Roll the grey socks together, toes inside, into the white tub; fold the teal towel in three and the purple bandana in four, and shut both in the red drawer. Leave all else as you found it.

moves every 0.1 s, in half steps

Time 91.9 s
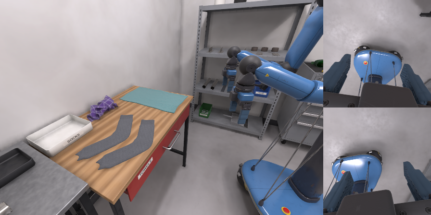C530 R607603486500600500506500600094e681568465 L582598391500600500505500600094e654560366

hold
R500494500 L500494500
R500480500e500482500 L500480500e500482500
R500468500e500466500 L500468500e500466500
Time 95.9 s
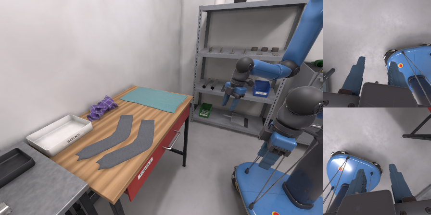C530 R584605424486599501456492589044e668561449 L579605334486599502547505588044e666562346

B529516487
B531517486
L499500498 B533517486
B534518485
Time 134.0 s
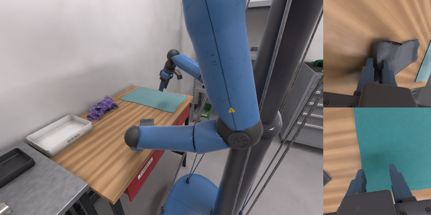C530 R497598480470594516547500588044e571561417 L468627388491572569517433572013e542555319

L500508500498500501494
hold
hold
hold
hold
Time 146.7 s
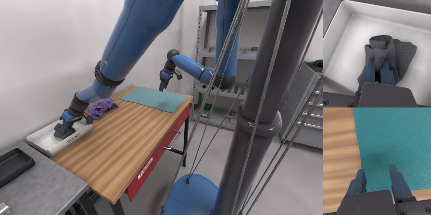C530 R497598480470594516547500588044e571561417 L363621404437577488524534591012e455534371

L503498501
L502494503500500500524
L507484503503502498500
L512474500507506496500
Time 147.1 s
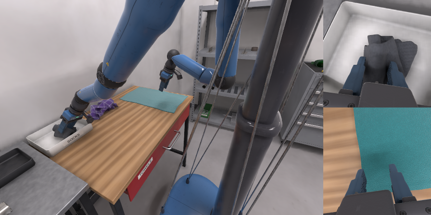C530 R497598480470594516547500588044e571561417 L364620405437577489524533591043e458538370

L518464495510508494512
L525452494515510493500
L528446492516512492505
L528444492516512492500
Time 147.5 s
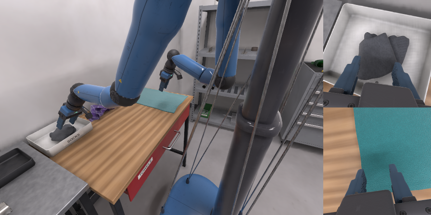C530 R497598480470594516547500588044e571561417 L369610404441581501533522592060e469549359

L526448496515512493500
L515470498510508496500
L504490500503502498500
hold
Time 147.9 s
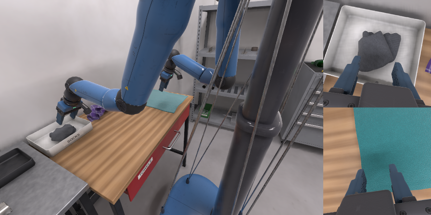C530 R497598480470594516547500588044e571561417 L373603403445583510539515591060e473552355

hold
hold
hold
hold
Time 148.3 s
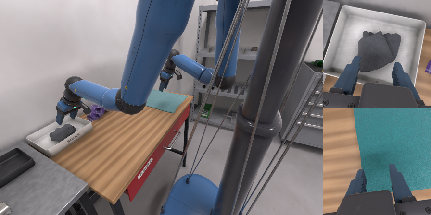C530 R497598480470594516547500588044e571561417 L373603403445583510538515591060e473552355

R500498500 L499498498
Re497514502 Le500512500
Re495524503 Le500522500
R500498500e494530506 Le500528500
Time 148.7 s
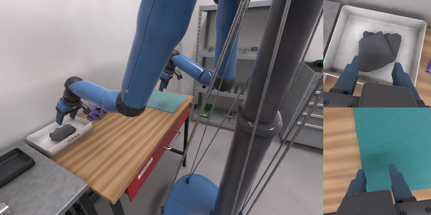C530 R497598480470594516547500588044e571564418 L373603403445583510538515591060e473555355

Re493532507 Le498530501
Re491536508 Le498534501
Re488540510 Le497536502
Re486542511 Le497538502
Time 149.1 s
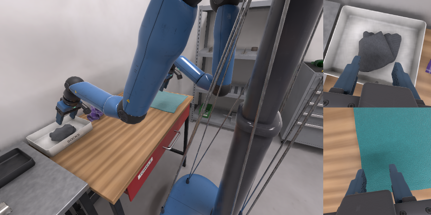C530 R497598480470594516547500588044e569572420 L373603403445583510538515591060e473562355

Re485544514 Le495538503
Re485542514 Le495536503
R500500500e485540514 Le493534504
Re485536514 Le493532504
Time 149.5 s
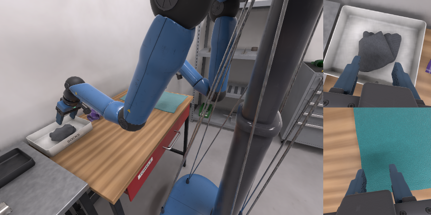C530 R497598480470594516547500588044e566581423 L373603403445583510538515591060e472570356

R500500500e487532513 Le493528504
Re488526510 L500500500e495522503
Re491520508 Le497516502
R500500500 L500502500
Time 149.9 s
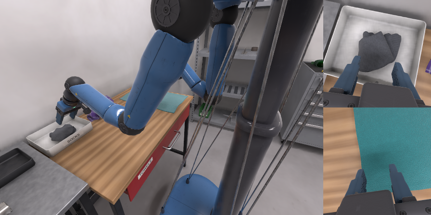C530 R497598480470594516547500588044e563587425 L372603403445583510538515591060e471575356

hold
hold
hold
hold
L490510495512506493508
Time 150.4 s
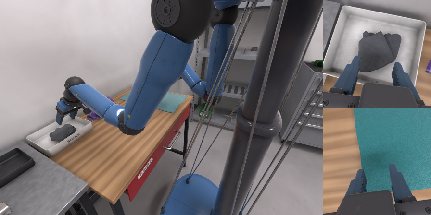C530 R497598480470594516547500588044e563587425 L372603403445583511539513591060e470575356

L476522489525514484516
L459534481542520476500
L451540474552524470500
L455542477548524472500
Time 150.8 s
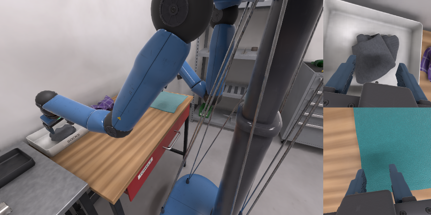C530 R497598480470594516547500588044e563587425 L363611399466583544552477583076e461572350

L466540484539520480500
L481542493526512488500
L491542501513506494500
L498536504506504498500
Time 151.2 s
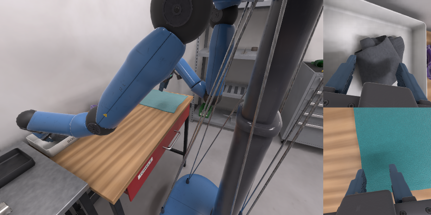C530 R497598480470594516547500588044e563587425 L359621398478577560555459573076e450565346

L499526503504502500481
L498516501
L498510501500500500462
L502514499
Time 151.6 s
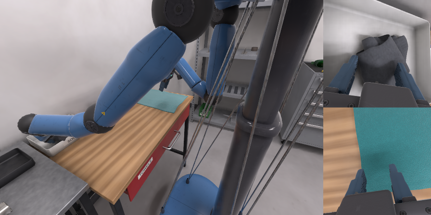C530 R497598480470594516547500588044e563587425 L359624398478576561556458572062e449563346

L501516502499500498460
L501512502499500498490
L503510501500500500490
L502508499500500500490
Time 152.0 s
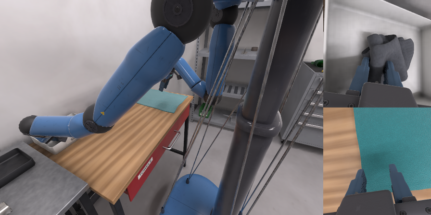C530 R497598480470594516547500588044e563587425 L359625399478576561556458572030e448563346

L502512499499500498490
L502512499499500498490
L500508500499500498490
L500510500499500498490
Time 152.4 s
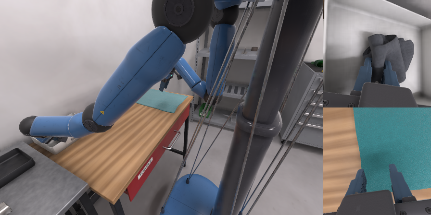C530 R497598480470594516547500588044e563587425 L359626399478576562556458571022e448562346

L500510500499500498490
hold
L501510497498500501491
L501510497498500501492
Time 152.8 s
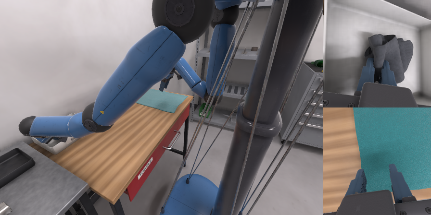C530 R497598480470594516547500588044e563587425 L359625399478575563556457571014e448562346

L501512497497500499493
L501512497497500499493
L501512497497500499493
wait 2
L497504492489498502500
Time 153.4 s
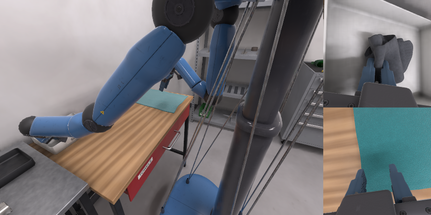C530 R497598480470594516547500588044e563587425 L359625399478575563556457571013e448562346

L493494485483498506500
L489480479474496512500
L486466471466494514500
L488456474465488515500
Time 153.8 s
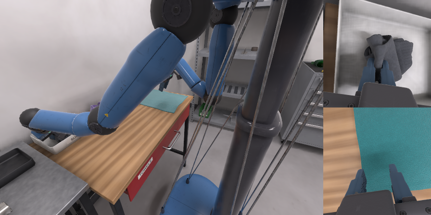C530 R496598480470594516547500588044e563587425 L357621394470583548557475579012e452566347

L495456484466482517500
L503466505466480517500
L511478524467480516500
L518484536470480516500
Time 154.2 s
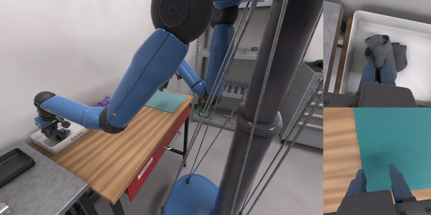C530 R497598480470594516547500588044e563587425 L357613395455587521546502589012e458569353

L520490539470480516500
L520502539472482515500
L520512539474482514500
L521520537474482514500
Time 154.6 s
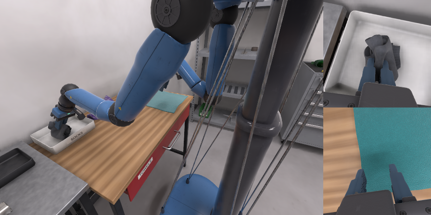C530 R497598480470594516547500588044e563587425 L362614403444583496532526591012e462569362

L520522535473482513500
L518524536474484512500
L519524538475484513500
L518520531479486511500
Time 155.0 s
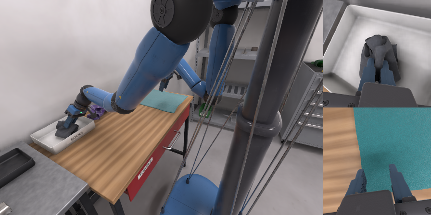C530 R497598480470594516547500588044e563587425 L366619411438573473517546587012e461562375

L514514522484490508510e483458548
L507506512492494505500
L503500505498498501513
L503496501
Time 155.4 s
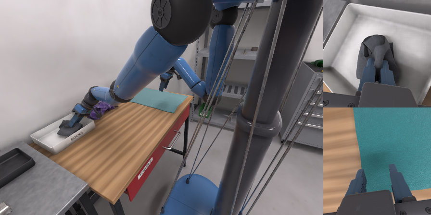C530 R497598480470594516547500588044e563588425 L368621414436568465510553584012e459556382

L503496501500500500516
L506488506503502498500
L509474511507504496511
L514460515510508494500
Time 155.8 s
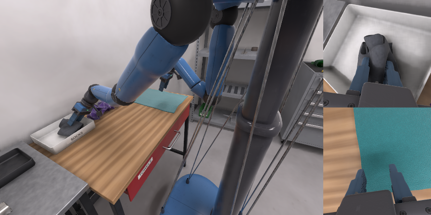C530 R497598480470594516547500588044e563587425 L369618416437570468512551585029e462559380

L520450516516510492514
L524448504521514489500
L529450489526518486500
L531450482530518484507
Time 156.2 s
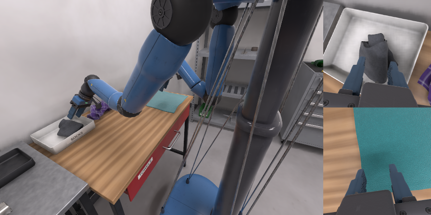C530 R497598480470594516547500588044e563587425 L374607417440579486526535590043e468568371

L530452481530518484500
L522466486523516488500
L510484494
hold
